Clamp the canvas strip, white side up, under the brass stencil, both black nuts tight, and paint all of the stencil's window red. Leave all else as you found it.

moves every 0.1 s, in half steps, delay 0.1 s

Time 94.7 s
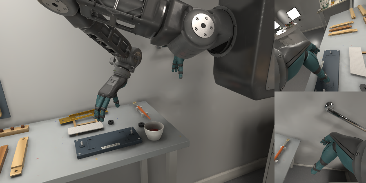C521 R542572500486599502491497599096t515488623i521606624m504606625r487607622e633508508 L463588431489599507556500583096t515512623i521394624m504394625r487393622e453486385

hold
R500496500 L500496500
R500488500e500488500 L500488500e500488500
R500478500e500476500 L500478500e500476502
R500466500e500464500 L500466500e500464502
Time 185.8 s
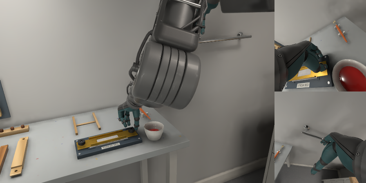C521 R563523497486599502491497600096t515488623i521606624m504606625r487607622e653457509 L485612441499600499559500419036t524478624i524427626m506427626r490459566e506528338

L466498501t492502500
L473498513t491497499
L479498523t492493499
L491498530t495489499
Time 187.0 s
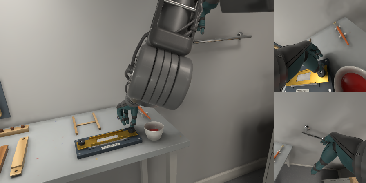C521 R563523497486599502491497600096t515488623i521606624m504606625r487607622e653457509 L484612445498600499559500419027t517468623i524427626m506427626r490459566e505530341

L495502470t499513502
L487502475t495513502
Lt493510501
Lt492505500
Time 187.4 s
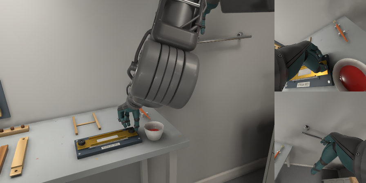C521 R563523497486599502491497600096t515488623i521606624m504606625r487607622e653457509 L485612441499600499559500419039t523481625i524427626m506427626r490459566e506527338

Lt492501499
Lt494498499
L494498498t495496499
L482496495498500502500t497495500
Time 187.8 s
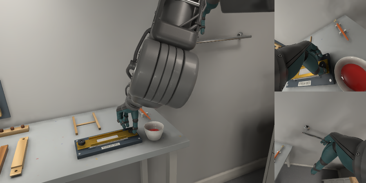C521 R563523497486599502491497600096t515488623i521606624m504606625r487607622e653457509 L484613440499600499559500419044t515486625i524427626m506427626r490459566e505527337

L474496499t499495500
L474496507498500502500t500494500
L479498515t502494500
L487500521
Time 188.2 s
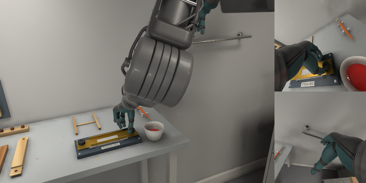C521 R563523497486599502491497600096t515488623i521606624m504606625r487607622e653457509 L480612439498600498559499419042t511484625i524427626m506427626r490459566e503526338

L495500526t504494500
L507502526t504495499
L517502525t506495499
L525502519
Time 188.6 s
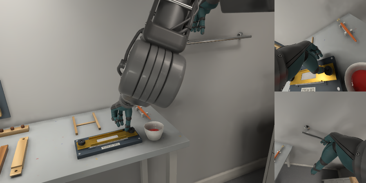C521 R563523497486599502491497600096t515488623i521606624m504606625r487607622e653457509 L478612443497600497559499419038t511480624i524427626m506427626r490459566e501528341

L532504507t507501501
L532504497t507504501
L529504487t507506502
L521502477t503508501
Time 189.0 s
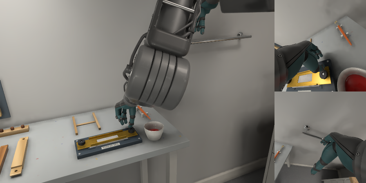C521 R563523497486599502491497600096t515488623i521606624m504606625r487607622e653457509 L483612446497600498559500419030t516472623i524427626m506427626r490459566e504530343

L511502478t500510502
L507502484t497511501
L500502494t495510501
Lt494508501
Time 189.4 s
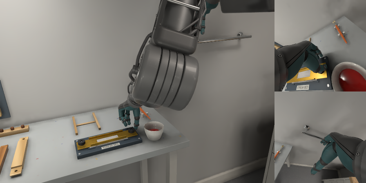C521 R563523497486599502491497600096t515488623i521606624m504606625r487607622e653457509 L486612444498600498559500419036t521477624i524427626m506427626r490459566e506530340

Lt493505500
L498500494
L497498484498502502500t495499499
L489498480t496497500
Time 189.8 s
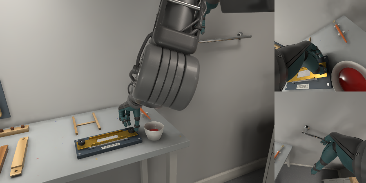C521 R563523497486599502491497599096t515488623i521606624m504606625r487607622e653457509 L486612443498600498559499420044t517485625i524427626m506427626r490459566e507529340

L479498481t496496500
L474498493t498495500
L472498503t498494499e476494505
L478498509t500494499e480498509
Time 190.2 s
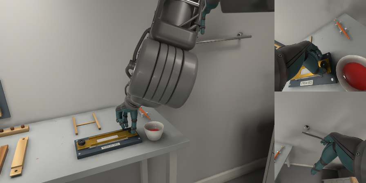C521 R563523497486599502491497600096t515488623i521606624m504606625r487607622e653457509 L482612439497600496559499419043t513485625i524427626m506427626r490459566e505527338

Lt501493499e490500506
Lt503494500
Lt503495500
Lt504496500
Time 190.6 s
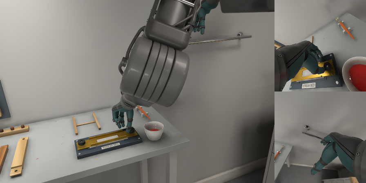C521 R563523497486599502491497600096t515488623i521606624m504606625r487607622e653457509 L479612440497600496559499419038t511480624i524427626m506427626r490459566e502527339

L500500510t505496500
L495502520
L497502528502500498500t506497500
L507500532t507496500
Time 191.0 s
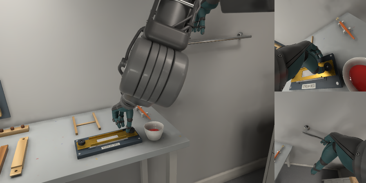C521 R563523496486599502491497600096t515488623i521606624m504606625r487607622e653457509 L479612441497600496559499419038t511480624i524427626m506427626r490459566e501527340

L519500529t509495499
L531502521t510495499
L532504511t511499500
Lt511503501
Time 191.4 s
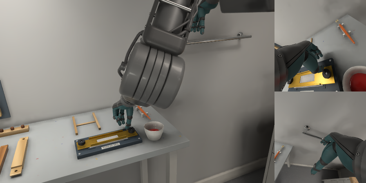C521 R563523497486599502491497600096t515488623i521606624m504606625r487607622e653457509 L479612445497600497558499419033t510475623i524427626m506427626r490459566e502530343

Lt507505502
L500500498500498500500t500505501
Lt495504501
Lt493504500
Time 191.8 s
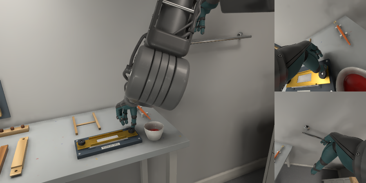C521 R563523497486599502491497600096t515488623i521606624m504606625r487607622e653457509 L483612447497600497559499419035t522477624i524427626m506427626r490459566e503531343

L504502494t493504500
L510502488502500498500t493504500
L513502481t493505500
L509502472t493506501
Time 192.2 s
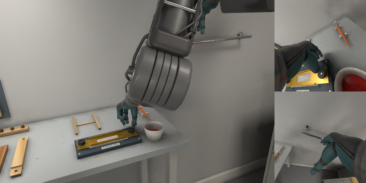C521 R563523497486599502491497599096t515488623i521606624m504606625r487607622e653457509 L484612446498600498559500419034t518476624i524427626m506427626r490459566e505531342

L501502468t493508501
L491502466t491511501e491480480
L485504467t489515501
Lt486518501
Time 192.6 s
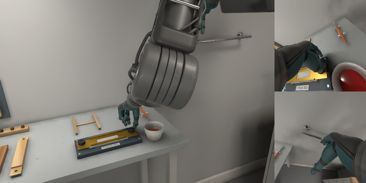C521 R563522497486599502491496599096t515488623i521606624m504606625r487607622e653457509 L485612443499600500559501419028t522470623i524427626m506427626r490459566e505528339

Lt483520501
Lt481523501
Lt479524500
L496506488t477526500
L504508502t475527499
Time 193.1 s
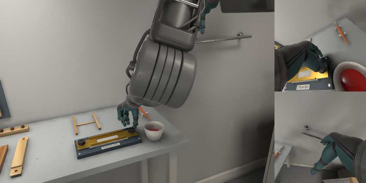C521 R563522497487599502491496599096t515488623i521606624m504606625r487607622e653457509 L485612443499600500560501420029t525471623i524427626m506427626r490459566e505528339

L506510504t474526498
Lt476524497
L499500482
L497486472
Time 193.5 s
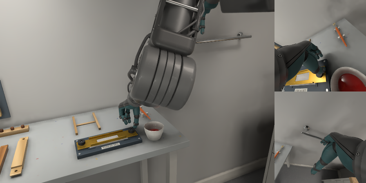C521 R563522497486599502491496599096t515488623i521606624m504606625r487607622e652457509 L486612447499600500560501420038t513480624i524427626m506427626r490459566e506530341

L496486458
L496494456t497503499
L503508468t514486503
L503518482500500500500t517483503
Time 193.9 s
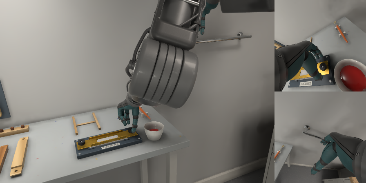C521 R563523497486599502490497599096t515488623i521606624m504606625r487607622e652457509 L485610440498600498559500420057t497498622i524427626m506427626r490459566e505526336

L498518496t513486502
L500510502t506492500
hold
hold
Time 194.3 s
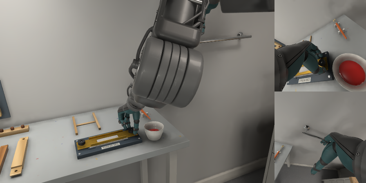C521 R563523497486599502491497600096t515488623i521606624m504606625r487607622e653457509 L486613438499600498559500419039t514481625i524427626m506427626r490459566e507526336

hold
Li500502500m500502500
Lt500496500i500506500m500505500
Lm500505500
Lt500495500i500506500m500506500
Lt500496500i500506500m500506500
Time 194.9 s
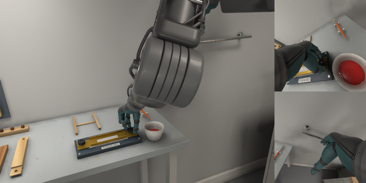C521 R563523497486599502491497600096t515488623i521606624m504606625r487607622e653457509 L486613438498600498559500419031t515477624i524431626m506431626r490459566e507526336

Lt500495500i500506500m500506500
Lt500501500i500506500m500506500
Li500506500m500506500
Lt501492498i499504498m500503498
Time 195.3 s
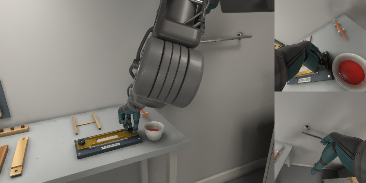C521 R563523497486599502491497600096t515488623i521606624m504606625r487607622e653457509 L486613438498600498559500419022t515475625i524437626m506437626r490459566e507526336

Lt502478494i499507497m500507496r500500498
Lt503468489i498511495m499511494r500500497
Lt503469489i498514495m499513494
Lm499514494r500500497
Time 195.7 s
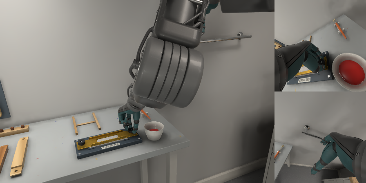C521 R563523497486599502491497600096t515488623i521606624m504606625r487607622e653457509 L486613438499600498559499419020t515473624i524439625m507438625r490459565e507526336

Lr500500497
hold
Lr500499497
hold
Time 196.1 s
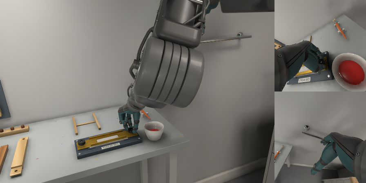C521 R563523497486599502491497600096t515488623i521606624m504606625r487607622e653457509 L486613438499600498559500419018t516472624i524439625m506439625r490459560e507526336

hold
L496500502r500499497
hold
hold
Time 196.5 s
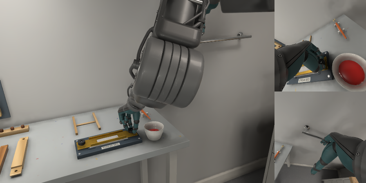C521 R563523497486599502491497600096t515488623i521606624m504606625r487607622e653457509 L486613438499600498559499420018t516473624i524440625m506439625r490458557e507526336

L498498502500510500500
L498498502500522500500
L498498502500532500500
L498498504500536500500t499470489m499512494r500499500
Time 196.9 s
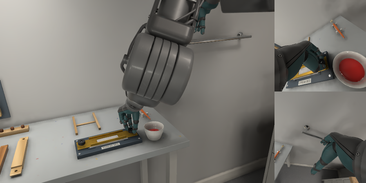C521 R563523497486599502491497600096t515488623i521606624m504606625r487607622e653457509 L486613437499600498552499414018t518473624i524439625m506440625r490457556e503524336

L500498504500538500500
L502498506500538500500
L502498506500540498500
L502498506500540498500
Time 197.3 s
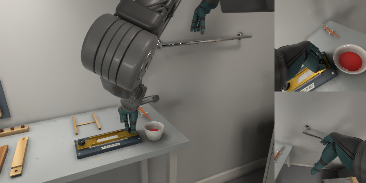C521 R563523497486599502491497600096t515488623i521606624m504606625r487607622e653457509 L485613437498600498528499404018t518473624i524439625m505441624r490457556e489517338

L504496506500540498500t497469488i497515494m501509495
L504496506500536500500
L504496506502528500500
L504496506502520498500
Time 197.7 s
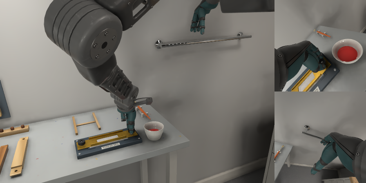C521 R563523497486599502491497600096t515488623i521606624m504606625r487607622e653457509 L485613437498600498503498400018t517473624i523439625m506442624r490457556e474508344

L504496506500516498500m499508496
L504496506500514498500
L506496506502514500500
L504496506502514500500
